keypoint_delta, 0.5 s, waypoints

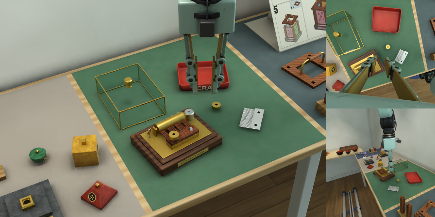R 73 731 933, 1 100 1, 100 -1 -2, 32. Camera 862, -2 66 75, 100 4 0

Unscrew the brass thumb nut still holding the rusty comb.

R448501425513499533487500466
